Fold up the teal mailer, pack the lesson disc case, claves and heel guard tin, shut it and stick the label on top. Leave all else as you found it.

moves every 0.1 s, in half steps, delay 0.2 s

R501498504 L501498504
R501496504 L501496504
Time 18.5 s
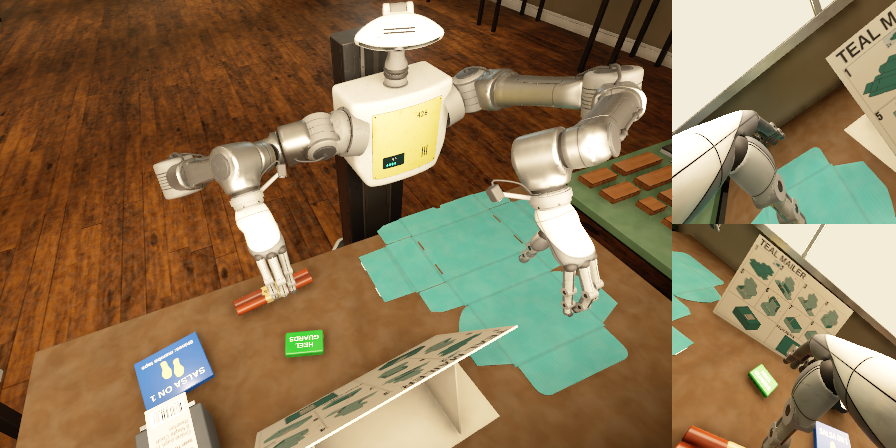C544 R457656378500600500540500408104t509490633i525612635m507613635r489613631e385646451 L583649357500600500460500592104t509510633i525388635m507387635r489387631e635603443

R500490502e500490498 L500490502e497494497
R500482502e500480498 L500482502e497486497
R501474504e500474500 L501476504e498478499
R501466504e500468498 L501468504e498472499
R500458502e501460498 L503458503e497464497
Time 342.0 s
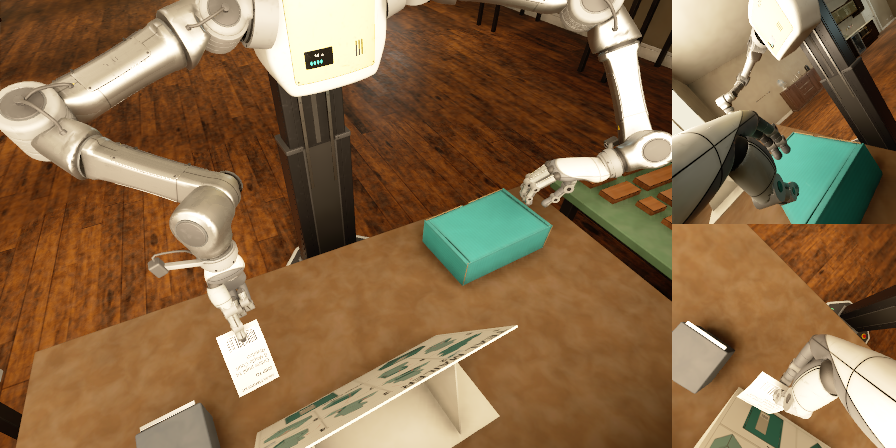C544 R450653342533571437467571562000t517543633i519555634m507549568r489546560e370575395 L608661428458591501591542497043t514478634i525420635m506420636r489419632e630571483

R587498564
R587498564
R585500564
R585500564500502500500
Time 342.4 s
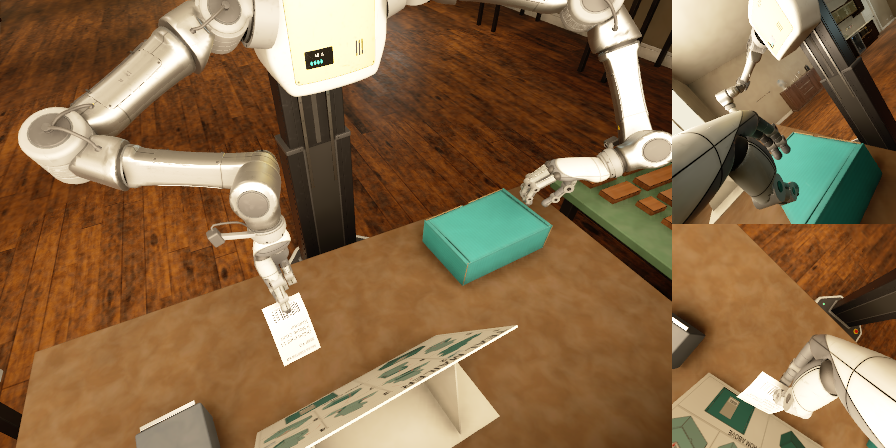C544 R469652356533571437467571562000t517543633i519555634m507549568r489546560e380585389 L608661428458591501591542497043t514478634i525420635m506420636r489419632e630571483

R586498566
R585498564
R585500564
R585498564
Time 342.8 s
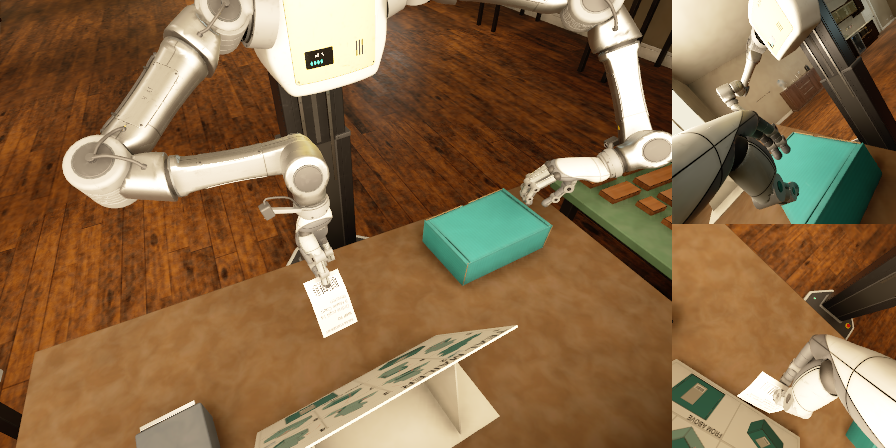C544 R485652368532571437467571563000t517543633i519555634m507549568r489546560e392593385 L608661429458591501591542497043t514478634i525420635m506420636r489419632e630571483

R583498565
R585498564500502500500e602542496
R585498564e606542504
R586498566e605528502
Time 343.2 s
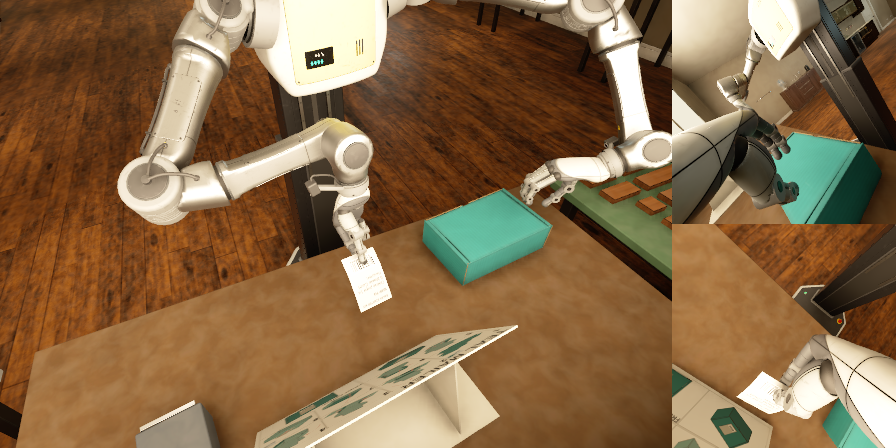C544 R505652383532571437468571563000t517543633i519555634m507549568r489546560e418605382 L608661429458591501591542497043t514478634i525420635m506420636r489419632e630570483

R583498565501500498500e607498493
R583498563e606490495
R583498565e609486501
R581500565500502500500e608482505
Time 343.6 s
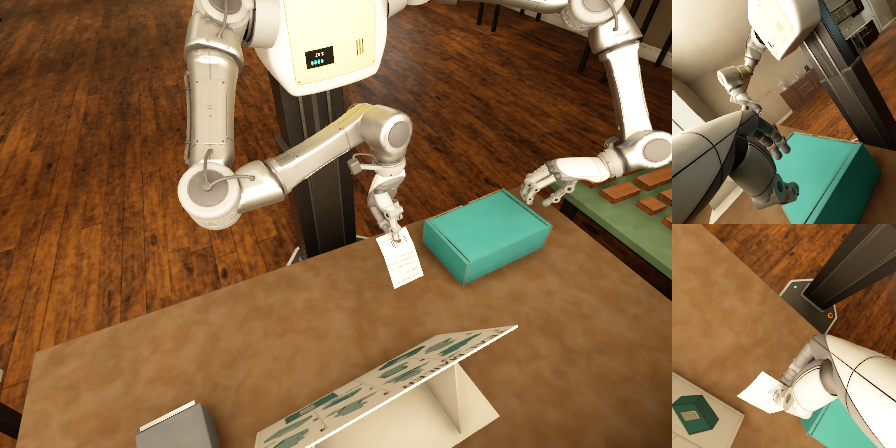C544 R524652396531571436468571563000t517543633i519555634m507549568r489546560e441607382 L608661429458591501591542497043t514478634i525420635m506420636r489419632e630570483

R583500563
R583502563
R583502565
R583504563e598476530
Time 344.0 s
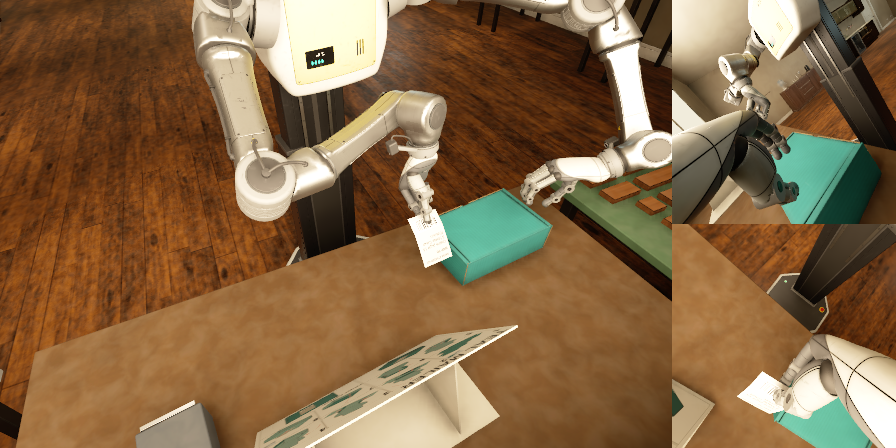C544 R542653410530570436469571563000t517543633i519555634m507549568r489546560e464605386 L608662429458591501591542497043t514478634i525420635m506420636r489419632e630570483

R582506561e594472533
R584508560
R582510561
R575508554e572488551
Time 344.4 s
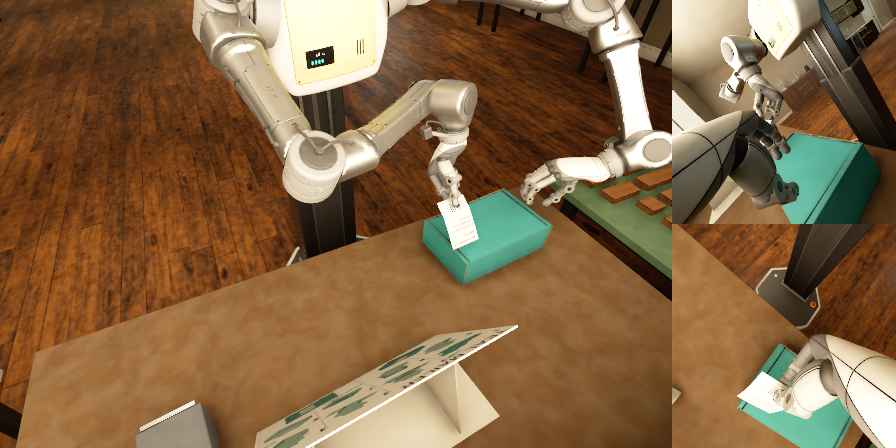C544 R558654422530570436468571563000t517543633i519555634m507549568r489546560e480602392 L608662429458591501591542497043t514478634i525420635m506420636r489419632e630570483

R563506547e567468540
R548506536e555456526
R535504527e541458517
R518500514e523476509
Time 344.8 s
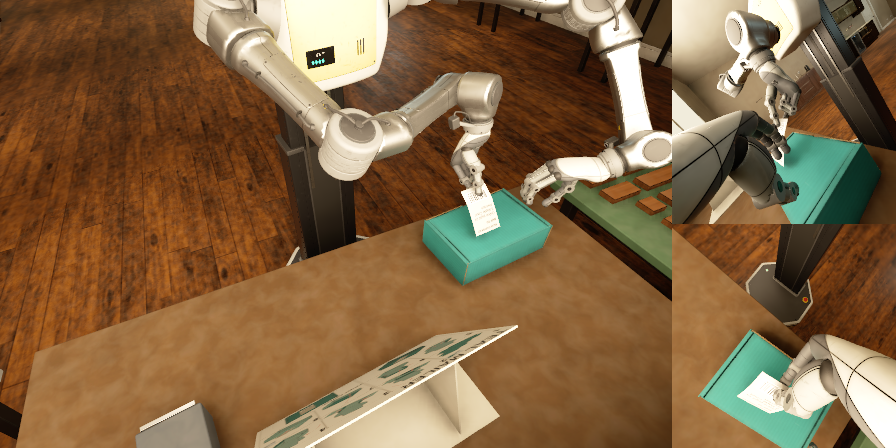C544 R575657433530570435469571563000t517543633i519555634m507549568r489546560e500596404 L608661429458591501591542497043t514478634i525420635m506420636r489419632e630570483

Re504492501
hold
hold
hold
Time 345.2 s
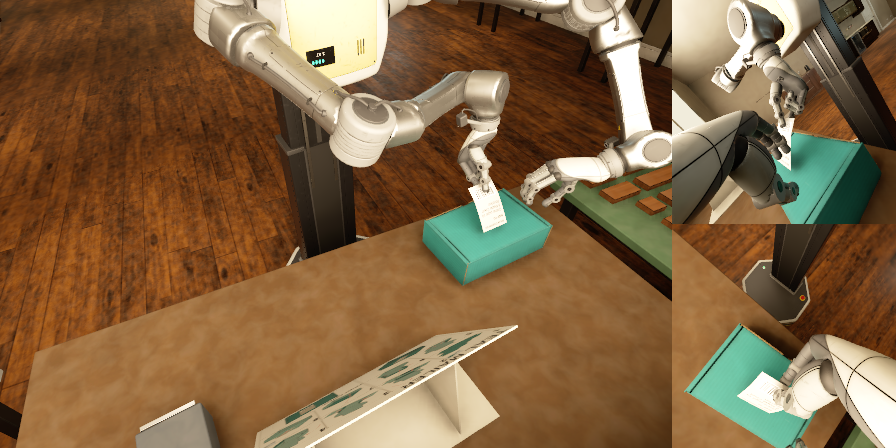C544 R578657435531571436469571563000t517543633i519555634m507549568r489546560e502593405 L608661429458591501591542497043t514478634i525420635m506420636r489419632e630570483

hold
R496500501
hold
hold
hold
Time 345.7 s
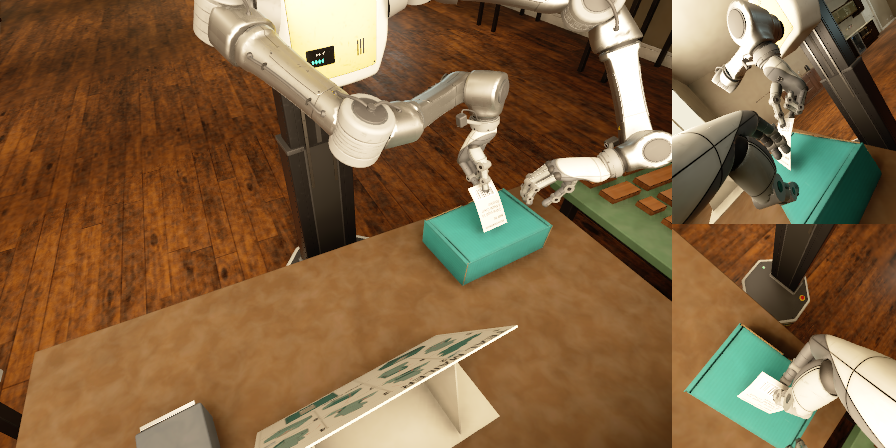C544 R578657435531571436469571563000t517543633i519555634m507549568r489546560e502593405 L608661429458591501591542497043t514478634i525420635m506420636r489419632e630570483

R498514500e506490501
R500532500t502511496i501491497e511484504 L492498502
R500538502e508496508 L462502497
R499538502 L430506490
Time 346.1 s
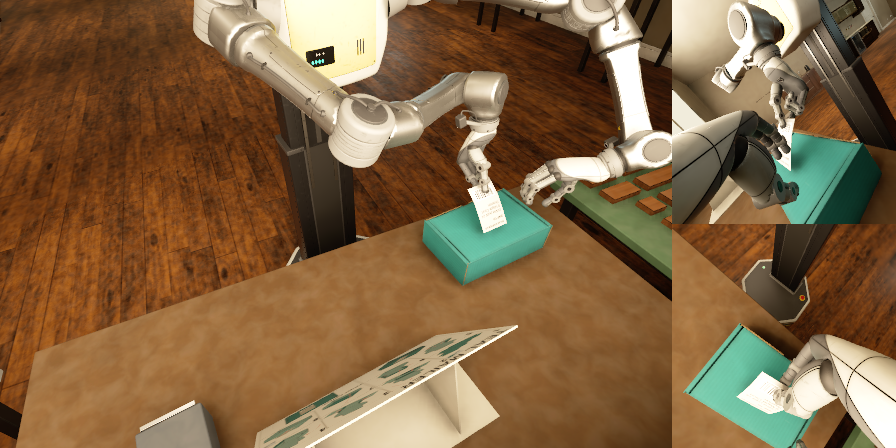C544 R577659435531571436469571563000t517543633i519555634m507549568r489546560e502593405 L608661429458591501591542497043t514478634i525420635m506420636r489419632e630570483

R495538503 L415506487
R493536504 L413506488
R495530505 L417506489
R497524505 L424508491
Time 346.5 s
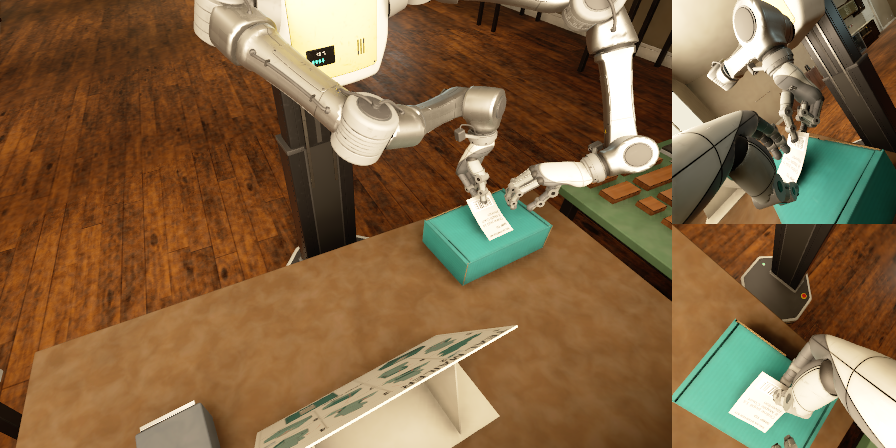C544 R578668435530571436469571563000t517543633i518555635m507549568r489546560e503595407 L595663426458591502591542497043t514478634i525420635m506420636r489419632e630570482

R497512503 L438514492
L452524495
L471530501
L486534503e489528486
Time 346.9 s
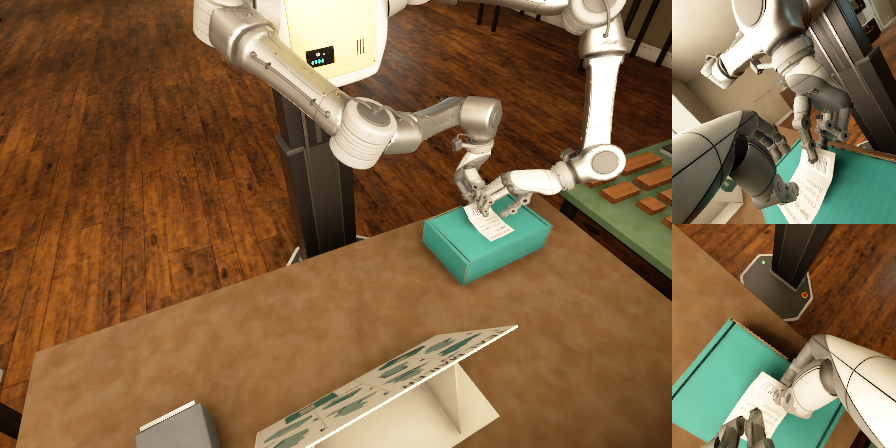C544 R578673436531571436469571563000t517543633i518555635m507549568r489546560e503597408 L580666424458591502591542497043t514478634i525420635m506420636r489419632e628572479

L495530503
L497522503
L497516503500502500500t499503501
Lt499507502
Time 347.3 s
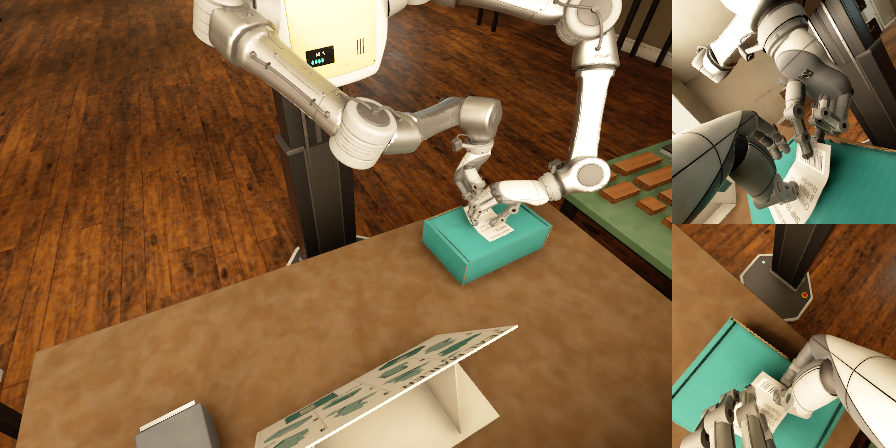C544 R577673436531571436469571563000t517543633i518555635m507549568r489546560e503597408 L578672424458591501591542497039t515475633i525420635m506420636r489419632e627576477

L493510504t498509502
Lt498511502
Rt501508497i501492497 Lt498513502
Rt500503499i500497499 Lt497514502
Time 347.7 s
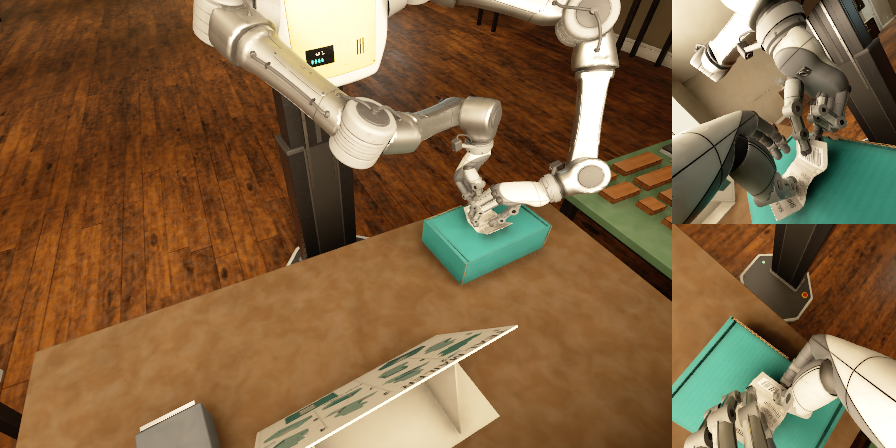C544 R577673436531571436469571563000t518543633i518556635m507549568r489546560e503597408 L578673424458591502591542496036t515472633i525420635m506420636r489419632e626576477

Rt500499500i500501500 Lt497515503
Lt497516503
Rt500499500 Lt497517502
Rt500498500i500500499 Lt497519502
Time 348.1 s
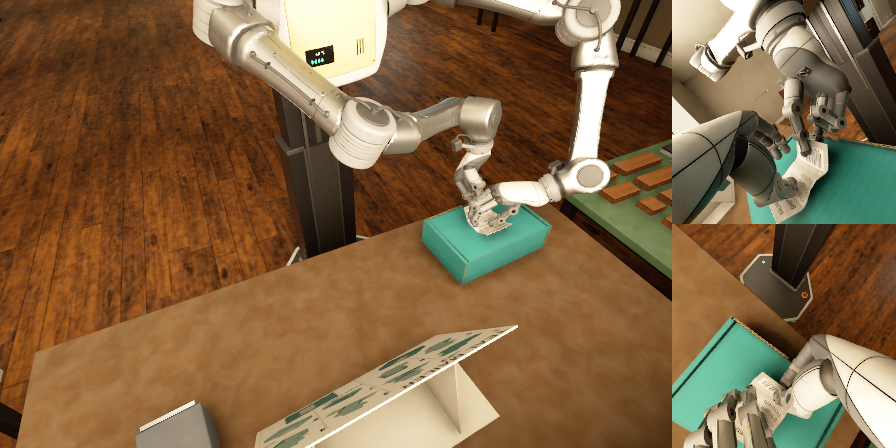C544 R577673436531571436469571563000t517543633i518557636m507549568r489546560e503597408 L578673424459591502591542496037t515473633i525420635m506420636r489419632e626576477

Rt500497500i500502499 Lt497520501
Rt499494500i499508499m500499503r500499503 Lt497521501
Rt499494501i499509499m500499504r500499506 Lt496522501
Ri499508499m500498508r500499507 Lt496522501
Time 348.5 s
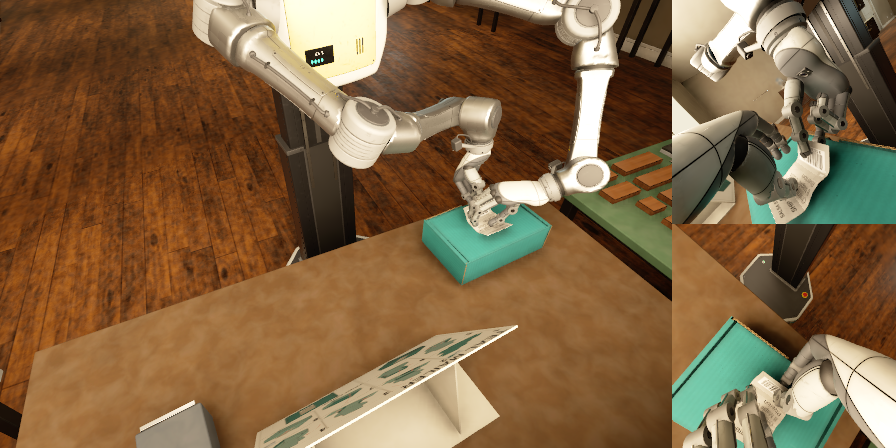C544 R577673436531571436469571563000t517541633i518560635m507549568r489546560e503597408 L578672424459591502591541496037t515473634i525420635m506420636r489419632e626576477

Ri499505500m500499504r500499506 Lt496523501
Rt500499501r500499505 Lt496524500
Rm499500502r500499504 Lt496525500
Lt496526500
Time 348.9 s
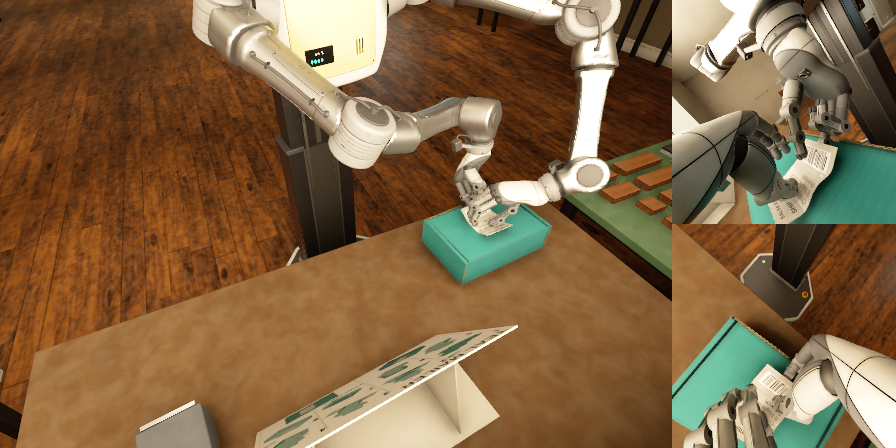C544 R577673435531570436469571563007t516535634i517569634m507547575r489545567e503597408 L578672424459591502591542496038t515474634i525420635m506420636r489419632e627576477

Ri499499501r500499501 Lt496526500
Rm500500502 Lt496527500
R496498507i500498501m500500502
R495500512i500497500m500500502 Lt496527500
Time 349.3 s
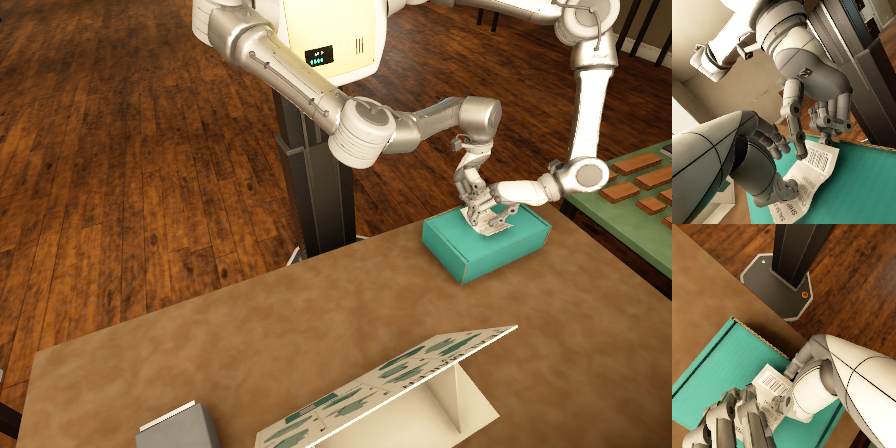C544 R577673436531570436469571563008t516535634i516570635m506547576r489544571e503597409 L578672424458591502591542496039t514475633i525420635m506420636r489419632e626576477

R492500516m500500503 Lt496527500
R490498519i500498499 Lt495528500
R490496517m500501502
R485490514502502500500
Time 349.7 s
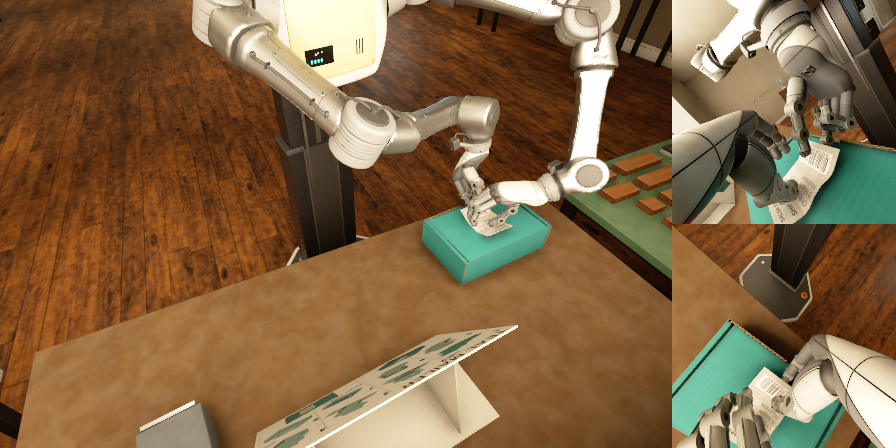C544 R576673438531570436469571563006t516535634i516567636m507546579r489543571e503597409 L577672424458591502591542496040t514476633i525420635m506420636r489419632e626576477

R458472496502504500500
R431458477504508501500i500501500
R428462464511518502500
R438476463517528502500
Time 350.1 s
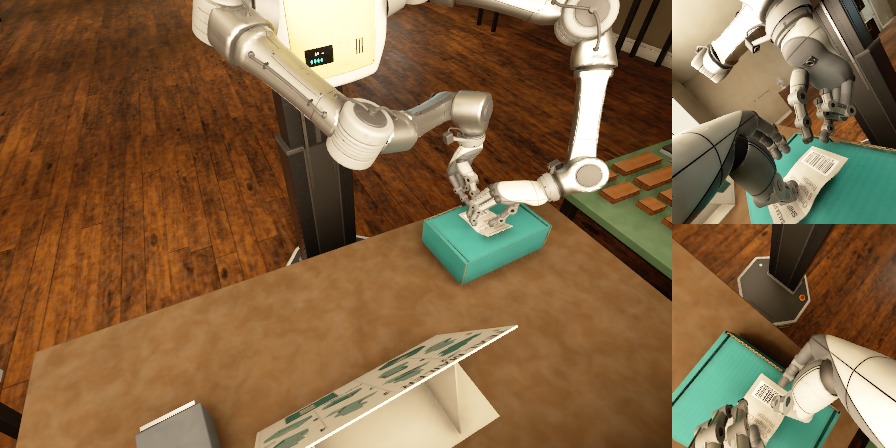C544 R570668439530571436470571564006t516535634i517566635m507547580r489543571e498596402 L577672424458591502591542496040t514476633i525420635m506420636r489419632e626576477

R449486465519534502500
R450488464519536504500
R450488464519536504500 Lt496526499
R450488464519534502500
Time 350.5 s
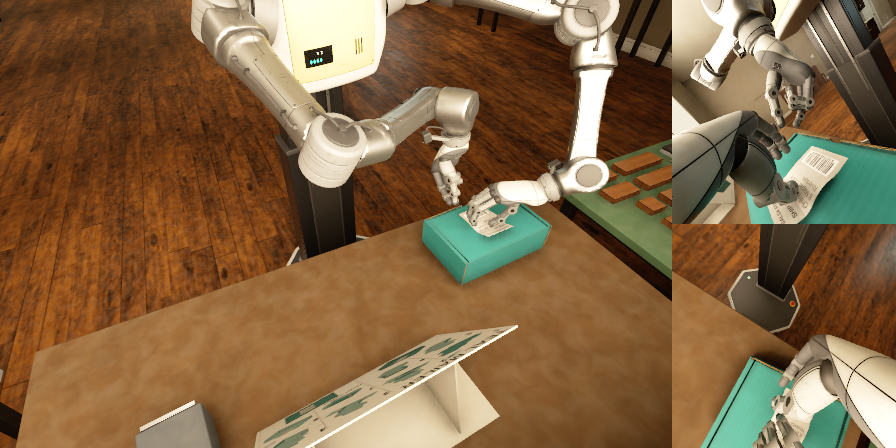C544 R557664432517579441484562577006t516535634i517567635m507547580r489543571e485598392 L577672424458591502591542496041t514477633i525420635m506420636r489419632e626576477

R450488464519534502500
R450486464519534502500 Lt496525500
R450488464519534502500 Lt496524500
R450488464519532502500 Lt496523500
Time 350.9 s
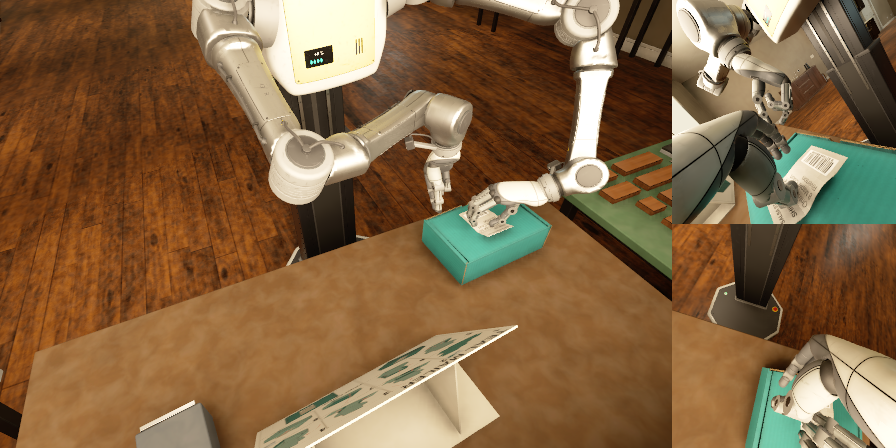C544 R546661425502587450505550587006t516535634i517567635m507547580r489543571e470600385 L577672424458591502591542496042t514477632i525420635m506420636r489419632e626576477

R450488464519532502500 Lt496522500
R453488466517532502500 Lt497520501
R470492478511520502500 Lt497519501
Lt497518501
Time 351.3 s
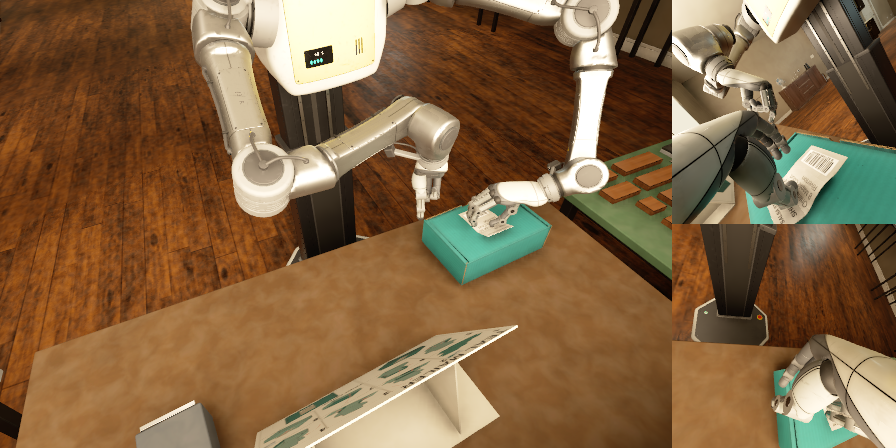C544 R535659418491593464526537589006t516535634i517567635m507547581r489543571e454601380 L577673424458591502591542496041t514477632i525420635m506420636r489419632e626576477

Lt497517501
Lt497516501
R500500500500500500500 Lt497516501
R498500500 Lt497516501
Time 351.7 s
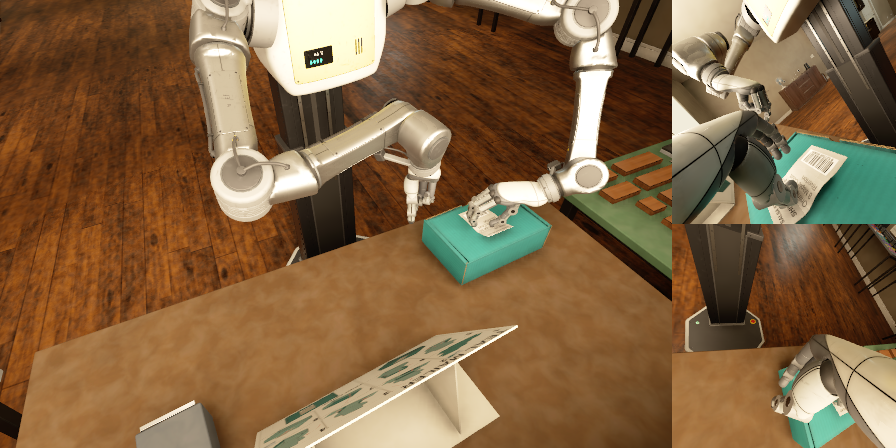C544 R532658416489594467531534589006t516535634i517567635m507547581r489543571e452601380 L578673424458591502591542496041t514476631i525420635m506420636r489419632e626576477

Lt497515501
hold
Lt498513502
hold
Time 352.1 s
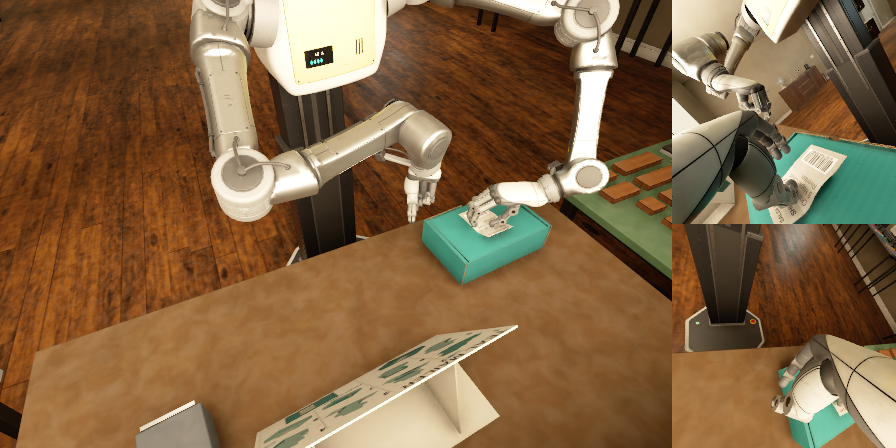C544 R532659416489594468531534589006t516535634i517567635m507547581r489543571e452601380 L578673424458591502591542496041t514476631i525420635m506420636r489419632e626577477

Lt498512502
hold
L497502505
L496488507t498513502
L492482518t498513502
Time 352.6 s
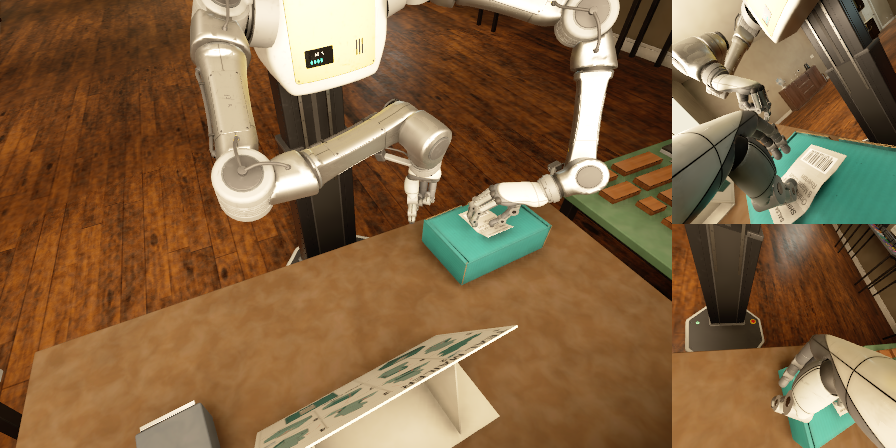C544 R532659416489594467531534589006t516535634i517567635m507547581r489543571e452601380 L578673424458591502591542496039t515475631i525420635m506420636r489419632e626576477

L486486534t499508502
L482498537t500497501
L487510524t501492501
L494516510t501491500
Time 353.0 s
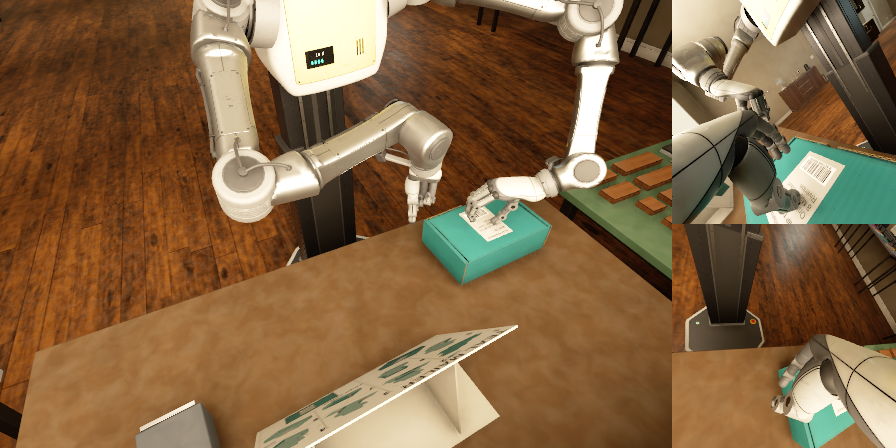C544 R533659416489594468531534589006t516535634i517567635m507547581r489543571e452601380 L576671429458591502591542496052t512488633i525420635m506420636r489419632e629574482

L495518503t501493500
L495516503
Lt500501501
Lt499504502
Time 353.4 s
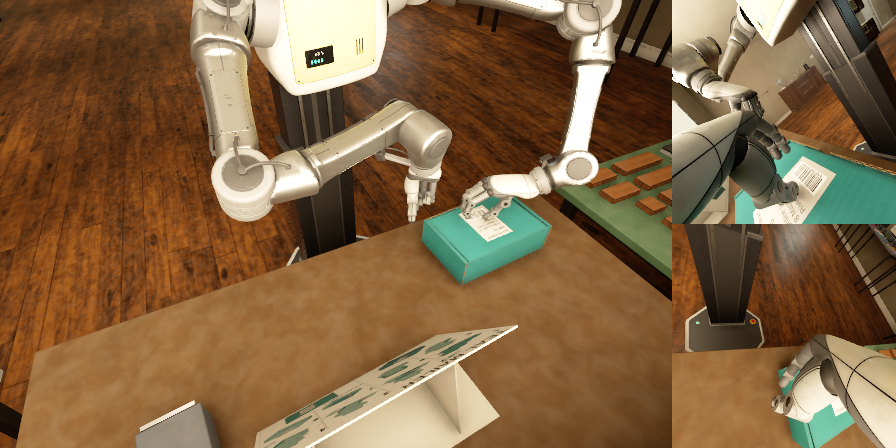C544 R533659416489594467531534589006t516535634i517567635m507547581r489543571e452601380 L575673430458591502591542496038t515474633i525420635m506420636r489419632e629575482

L495508503t499506502
L493502506t499508502
L492488508t498509502
L490484519t498509501
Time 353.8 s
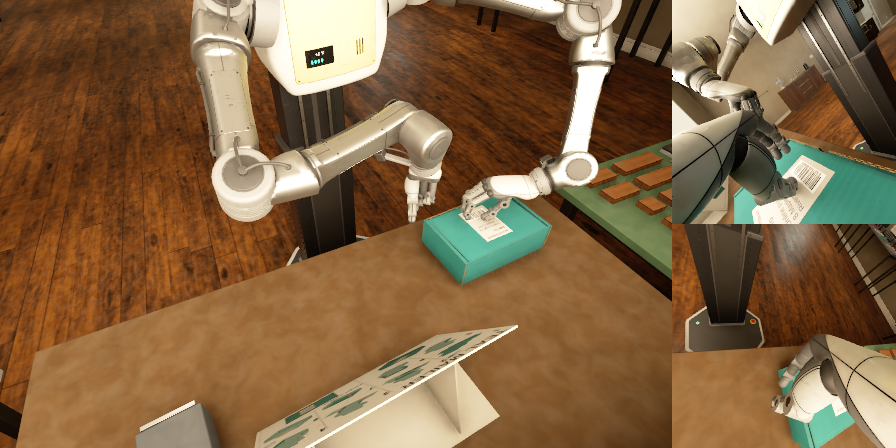C544 R533659416489594467531534589006t516535634i517567635m507547581r489543571e452601380 L575673430458591502591542496037t515472634i525420635m506420636r489419632e629575482

L483486533t499506500
L482498535t500500499
L487510524t500497499
L494518510
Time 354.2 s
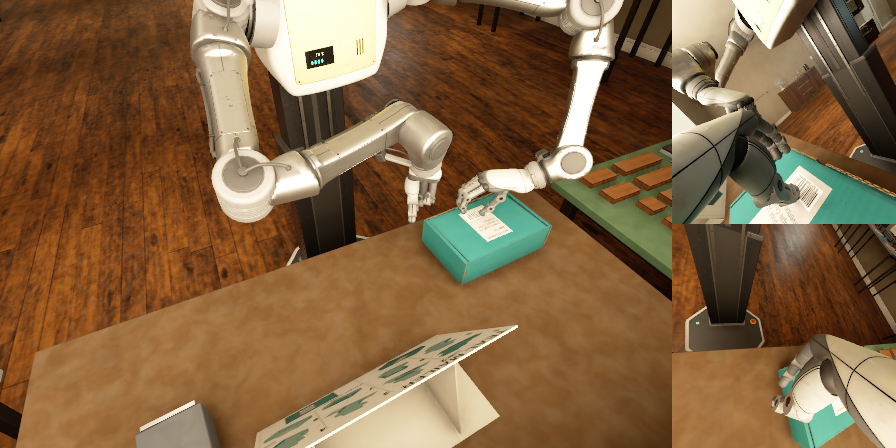C544 R533659416489594468531534589006t516535634i517567635m507547581r489543571e452601380 L573671435458591502591542496046t513482635i525420635m506420636r489419632e630573485

L496516501
L496512501
hold
Lt499505501
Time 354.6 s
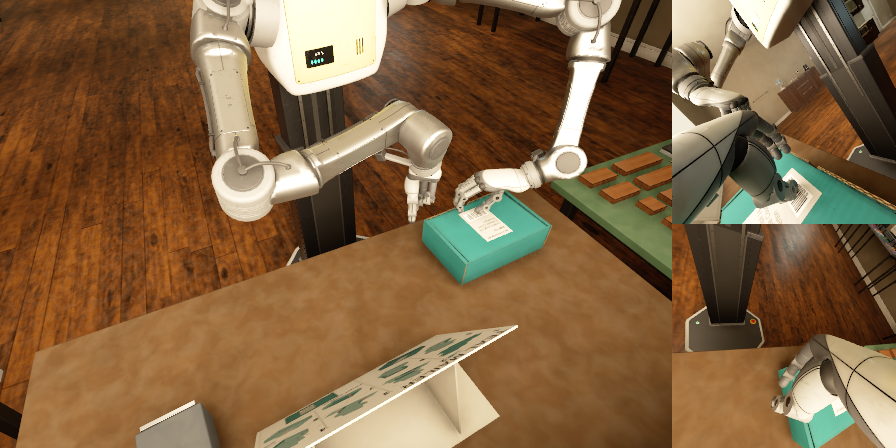C544 R533659416489594467531534589006t516535634i517567635m507547581r489543571e452601380 L572673437458591502591542496039t515475633i525420635m506420636r489419632e630574486

Lt499506501
Lt499507502
Lt499508502
L494502501
L496490499t498509501e498494492
L505484478t498509501
L522486447t499507500
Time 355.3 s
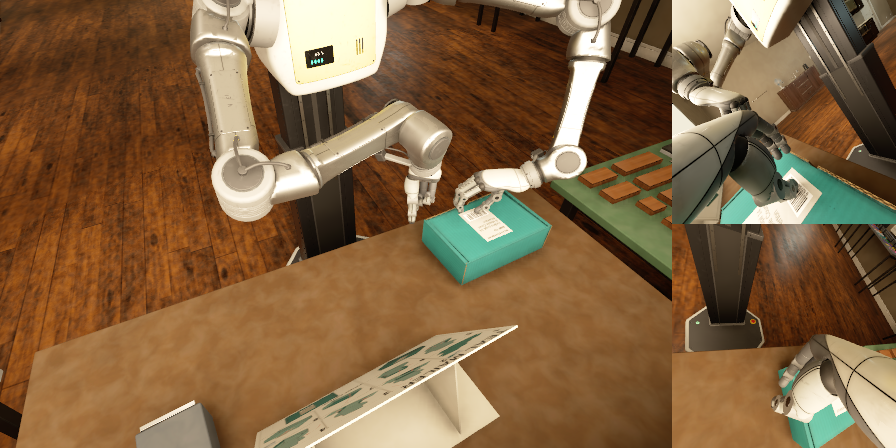C544 R533659416489594467531534589006t516535634i517567635m507547580r489543571e452601380 L572672437458591502591542496040t514476634i525420635m506420636r489419632e630573486

L533494424t500498500
L536496417t501495499
L526502434
L513512466
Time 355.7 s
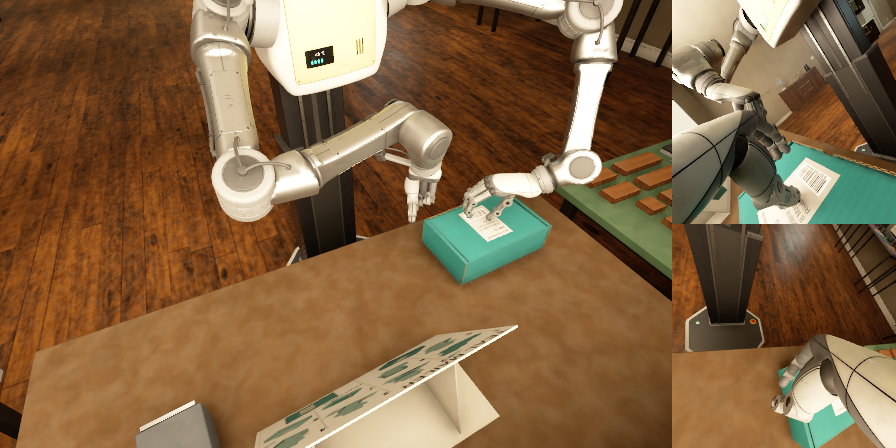C544 R533659416489594467531534589006t516535634i517567635m507547581r489543571e452601380 L578671425457590502590543496047t513483635i525420635m506420636r489419632e627576477

L502518491
L498514500
L497514503
Lt499505501
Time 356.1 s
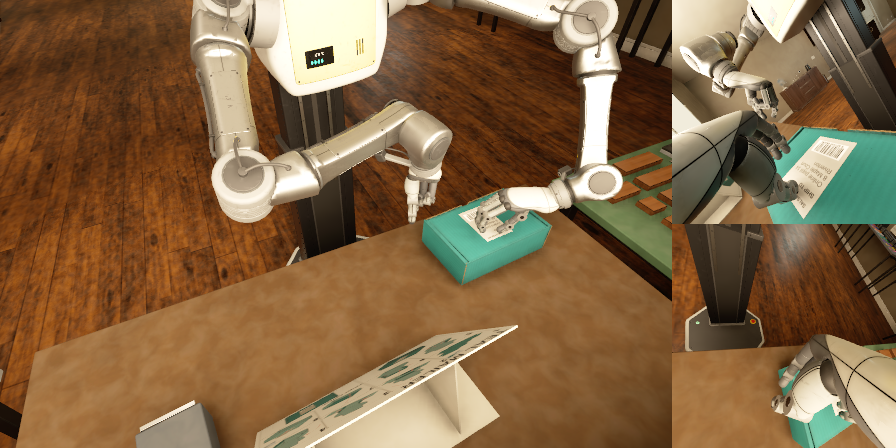C544 R533658416489594467531534589006t516535634i517567635m507547581r489543571e452601380 L581672418458591502590542496039t514475633i525420635m506420636r489419632e624578474

Lt499507502
Lt498509502
Lt498510502
Lt498512502
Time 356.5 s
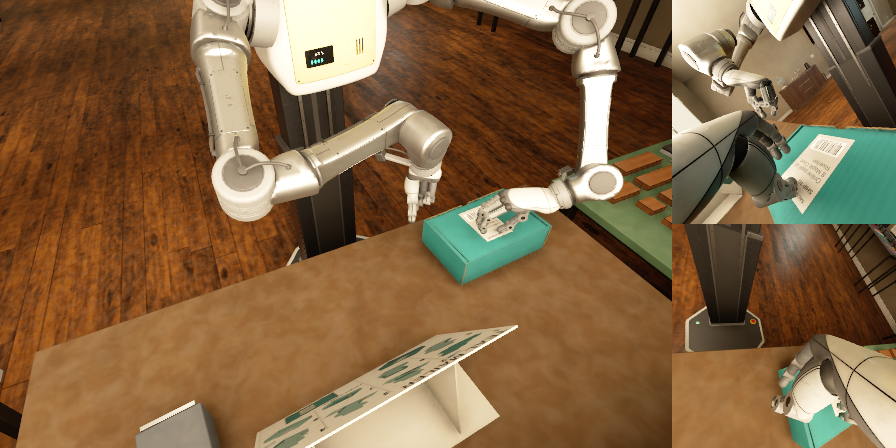C544 R533659416489594467531534589006t516535634i517567635m507547581r489543571e452601380 L581673418459591502591542496037t515473633i525420635m506420636r489419632e624578473

Lt498513502
Rt499496500i499503500 L498492509500498502500t497517502i500497500m500497500r500497500
Rt499493500i500507500 L509460519500492500500t496522501i500493500m500493499r500493500e521460526
Rt498490500i499510500 L529442536501484498500t496525499i500490500m500490499r500490500
Rt498489499i500511500 L547448559503476495500t498510499i500489500m500489500r500489500
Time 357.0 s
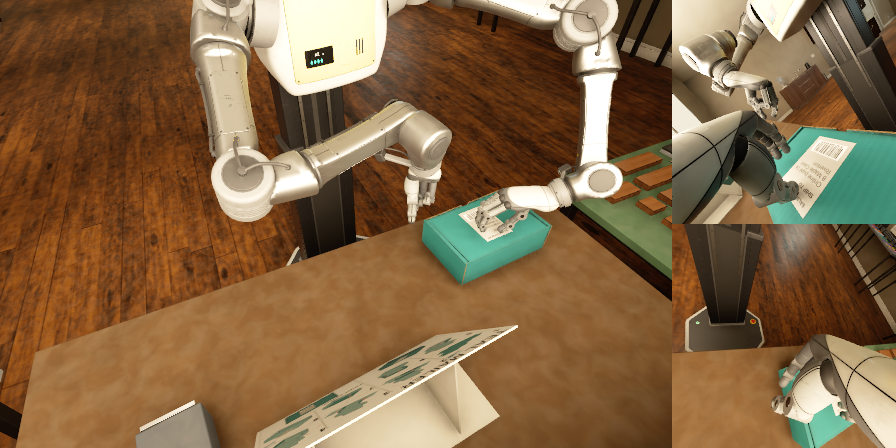C544 R533659416489594468531534589011t515532635i516569635m507547581r489543571e452601380 L582669419459591501591541499054t512487635i525417635m506417635r489416632e626574476

Rt498489499i499511500 L558466572503472493500t500500499
Rt498489499i500511500 L564474577502470491500t501494500
Rt498489500i500511500 L563476574504468491500t501495500
Rt498489500i500511500 L564476571504468491500
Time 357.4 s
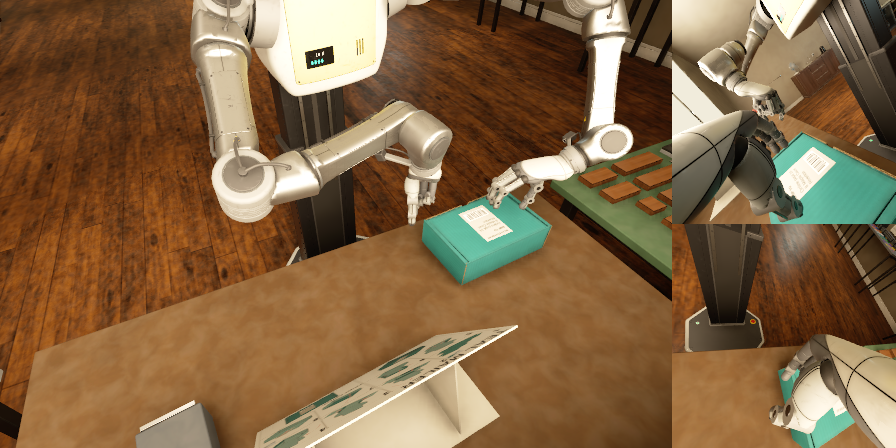C544 R533658416489594467531534589031t513519634i516583635m507547581r489543571e452601380 L594661433464593495592536517072t511495634i525407635m507406635r489406632e635563496

Rt499493500i500507500 L564476571504468491500
L563478574504470491500
L563476574502470491500e497460583
L563476574502468491500e492462580
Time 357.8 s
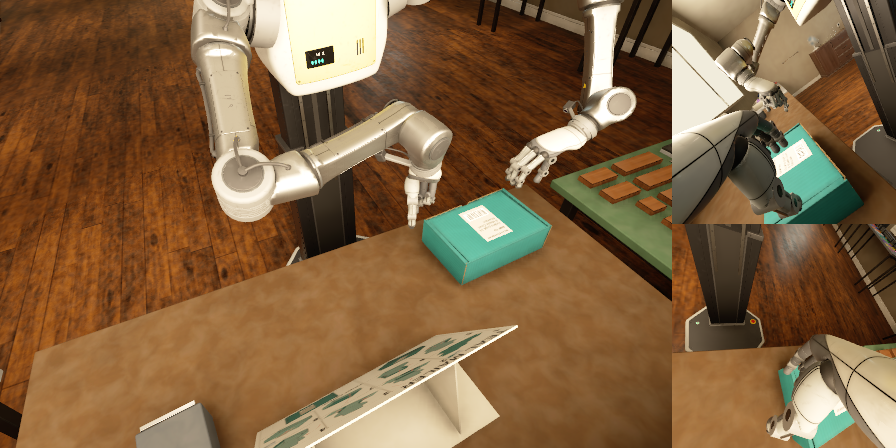C544 R533659416489594468531534589046t512509634i516593635m507547581r489543571e452601380 L609657448473596490587529540070t512492634i525406635m507406635r489406632e637554518

L563476574504468491500e487462577
L563478574504470491500
L548482554503476493500
L521490528
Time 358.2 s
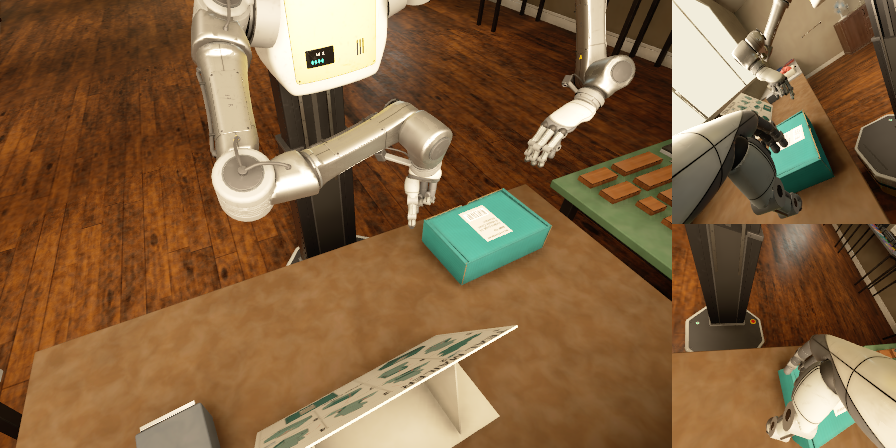C544 R533659416489594468531534589046t512508634i516593635m507547581r489543571e452601380 L623652463482597487577522560070t512492634i525406635m507406635r489406632e634545536

hold
hold
hold
hold
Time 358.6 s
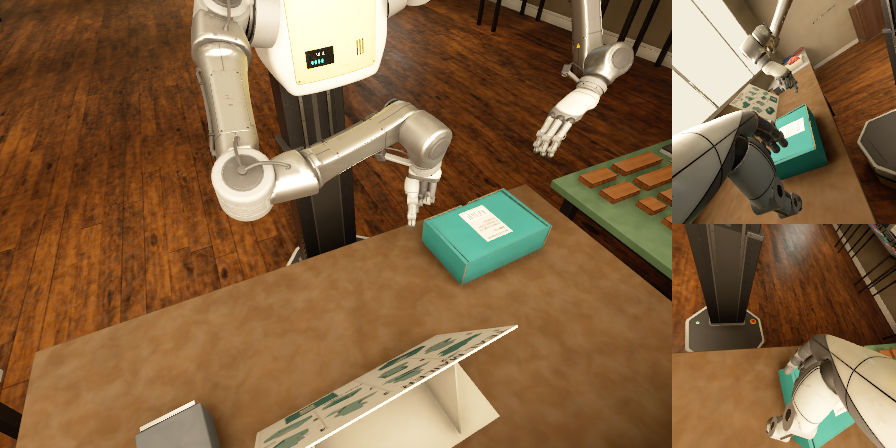C544 R533659416489594468531534589046t512508634i516593635m507547581r489543571e452601380 L626651467484598486574521564070t512492634i525406635m507406635r489406632e633543539

hold
R497498503 L494496501
L494496499
L496496499
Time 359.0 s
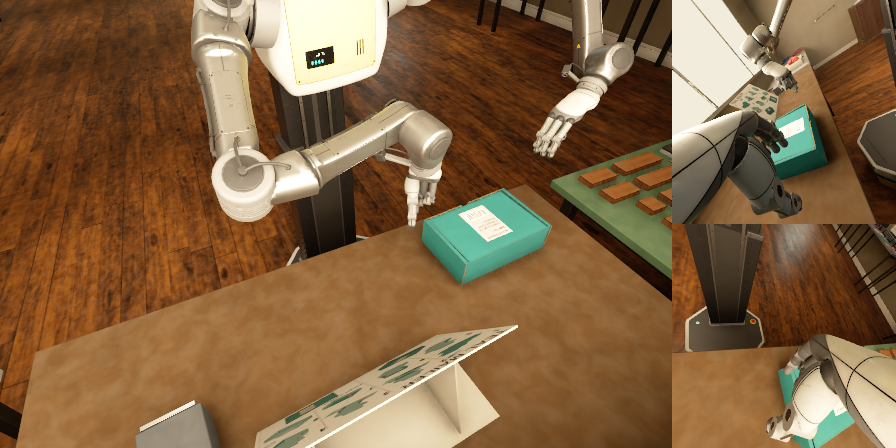C544 R533659416489594467531534589046t512508634i516593635m507547581r489543571e452601380 L626651467484598486574521564070t512492634i525406635m507406635r489406632e632543540

hold
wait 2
R497498503
hold
hold
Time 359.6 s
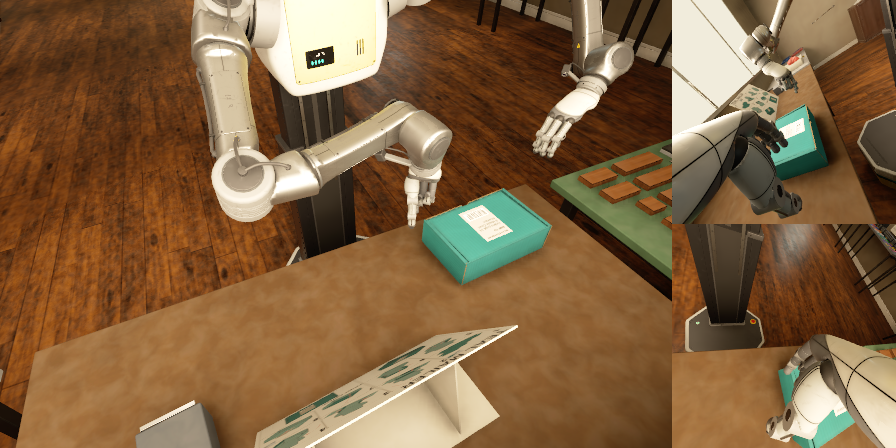C544 R533659416489594468531534589046t512508634i516593635m507547581r489543571e452601380 L626651467484598486574521564070t512492634i525406635m507406635r489406632e632543540

hold
hold
hold
hold
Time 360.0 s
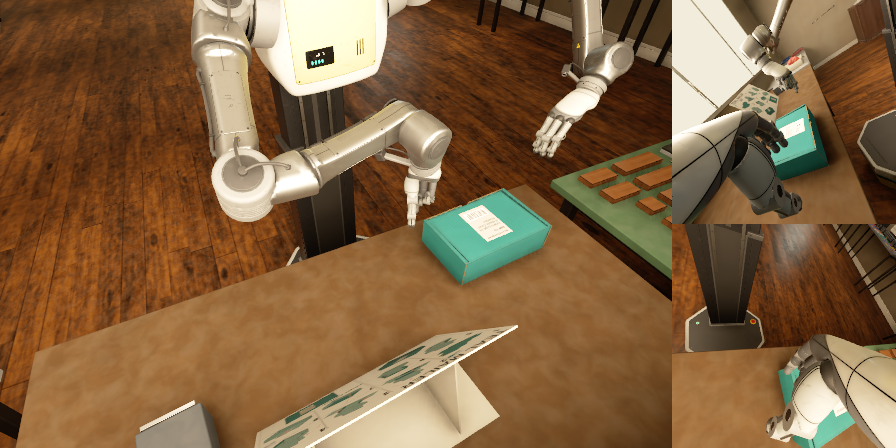C544 R532659416489594468531534589046t512508634i516593635m507547581r489543571e452601380 L626651467484598487574521564070t512492634i525406635m507406635r489406632e632543540

hold
hold
hold
hold
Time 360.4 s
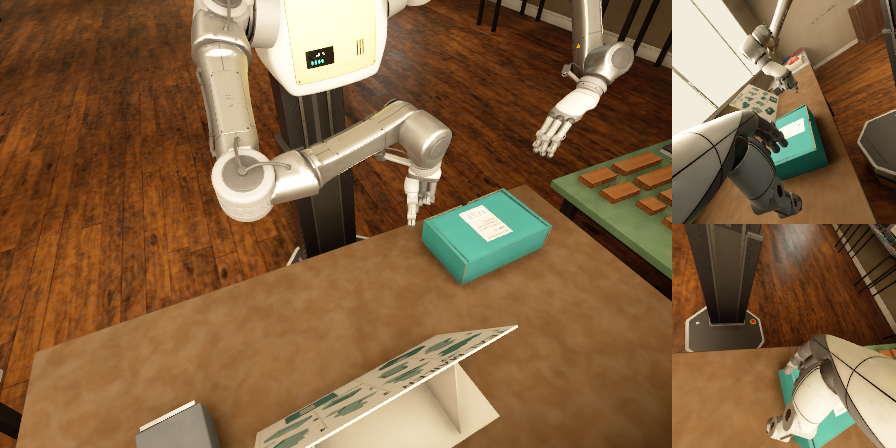C544 R532659416489594468531534589046t512508634i516593635m507547581r489543571e452601380 L626651467484598487574521564070t512492634i525406635m507406635r489406632e632543540

done
